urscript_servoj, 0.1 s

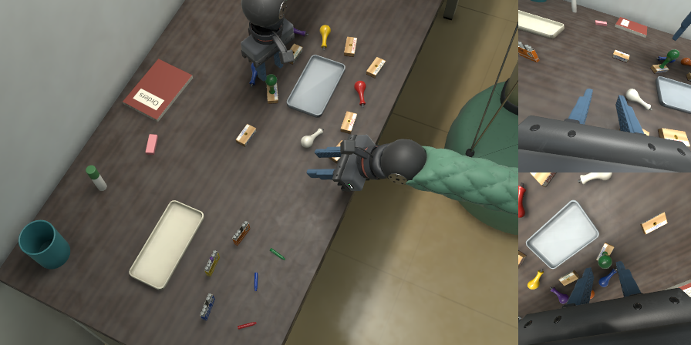R joints 7 135 -36 117 127 -53 113, 472 -706 887, 0 0 -100, 90 -45 0, 40. L joints 88 -7 -94 84 -94 29 2, 640 -536 834, 0 -84 -54, -100 0 0, 41. Torso joints 463. Camera 1245 -334 2022, -40 -23 -88, -37 93 -8
servoj([0.1294, 2.3561, -0.6349, 2.0358, 2.2107, -0.9275, 1.9660]) # right
rq_move(162) # right
servoj([1.5327, -0.1172, -1.6415, 1.4643, -1.6350, 0.5000, 0.0279]) # left
rq_move(159) # left
set_torso([0.463])

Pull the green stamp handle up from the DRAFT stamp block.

servoj([0.1317, 2.3112, -0.6358, 2.0415, 2.1493, -0.9251, 2.0118]) # right
servoj([1.5338, -0.1156, -1.6401, 1.4663, -1.6345, 0.5001, 0.0281]) # left
set_torso([0.462])
